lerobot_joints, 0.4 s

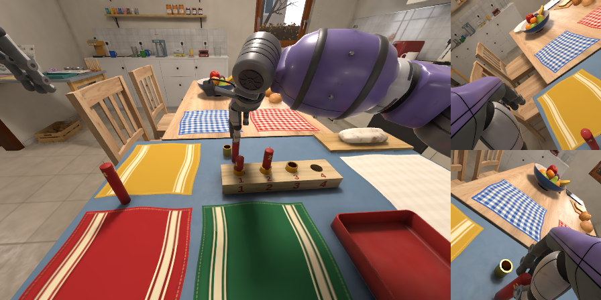R joints 142 30 -88 97 -113 82 -113, 630 -55 105, 1 0 -100, 100 1 1, 14, tips 16 32 125, 24 60 125, 6 62 125, -10 41 58. L joints 155 69 -67 109 90 -103 40, 486 302 267, 0 0 -100, -100 0 0, 96, tips 15 12 123, 21 -106 124, 4 -106 125, -13 -107 122. Torso joints 196. Base. Camera 237 -4 331, 82 -4 -57, -5 -100 0
{"right_j1.pos": 141.5, "right_j2.pos": 30.0, "right_j3.pos": -87.6, "right_j4.pos": 96.7, "right_j5.pos": -113.3, "right_j6.pos": 82.0, "right_j7.pos": -112.9, "right_grip.pos": 15, "right_thumb_x.pos": 15.6, "right_thumb_y.pos": 31.5, "right_thumb_z.pos": 124.7, "right_index_x.pos": 24.3, "right_index_y.pos": 60.1, "right_index_z.pos": 125.2, "right_middle_x.pos": 6.0, "right_middle_y.pos": 61.6, "right_middle_z.pos": 125.3, "right_ring_x.pos": -10.0, "right_ring_y.pos": 41.1, "right_ring_z.pos": 58.0, "left_j1.pos": 155.0, "left_j2.pos": 68.8, "left_j3.pos": -67.0, "left_j4.pos": 109.3, "left_j5.pos": 89.8, "left_j6.pos": -102.6, "left_j7.pos": 39.6, "left_grip.pos": 100, "left_thumb_x.pos": 15.1, "left_thumb_y.pos": 12.0, "left_thumb_z.pos": 123.1, "left_index_x.pos": 21.1, "left_index_y.pos": -105.7, "left_index_z.pos": 124.2, "left_middle_x.pos": 4.0, "left_middle_y.pos": -106.2, "left_middle_z.pos": 125.3, "left_ring_x.pos": -12.5, "left_ring_y.pos": -106.9, "left_ring_z.pos": 121.5, "t1.pos": 195.8, "forward.pos": 0.0, "left.pos": 0.0, "turn_left.pos": 0.0}

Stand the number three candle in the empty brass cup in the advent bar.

{"right_j1.pos": 145.6, "right_j2.pos": 33.0, "right_j3.pos": -85.3, "right_j4.pos": 96.0, "right_j5.pos": -109.7, "right_j6.pos": 86.6, "right_j7.pos": -114.3, "right_grip.pos": 1, "right_thumb_x.pos": 16.1, "right_thumb_y.pos": 42.8, "right_thumb_z.pos": 121.4, "right_index_x.pos": 23.3, "right_index_y.pos": 55.4, "right_index_z.pos": 123.8, "right_middle_x.pos": 5.9, "right_middle_y.pos": 54.7, "right_middle_z.pos": 122.4, "right_ring_x.pos": -10.0, "right_ring_y.pos": 42.0, "right_ring_z.pos": 56.2, "left_j1.pos": 155.0, "left_j2.pos": 68.8, "left_j3.pos": -67.0, "left_j4.pos": 109.3, "left_j5.pos": 89.8, "left_j6.pos": -102.6, "left_j7.pos": 39.7, "left_grip.pos": 100, "left_thumb_x.pos": 15.1, "left_thumb_y.pos": 12.0, "left_thumb_z.pos": 123.1, "left_index_x.pos": 21.1, "left_index_y.pos": -105.7, "left_index_z.pos": 124.2, "left_middle_x.pos": 4.0, "left_middle_y.pos": -106.2, "left_middle_z.pos": 125.3, "left_ring_x.pos": -12.5, "left_ring_y.pos": -106.9, "left_ring_z.pos": 121.5, "t1.pos": 195.8, "forward.pos": 0.1, "left.pos": 0.0, "turn_left.pos": 0.0}
